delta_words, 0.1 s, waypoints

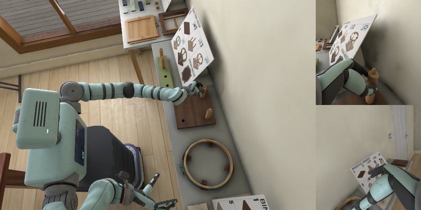R -47 699 18, 71 49 51, 57 3 -82, 81, tips 13 -10 103, 18 89 104, 3 90 105. L 157 952 534, 76 64 -5, -7 1 -100, 11, tips 13 -23 104, 13 -54 105, 6 -38 53. Base. Camera 1874, -9 90 43, 99 10 0

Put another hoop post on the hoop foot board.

R right 0 tipaway 0 L down 2 tipnear 1 ccw 1 open 2t500502500i500498500m500500500 B500499500
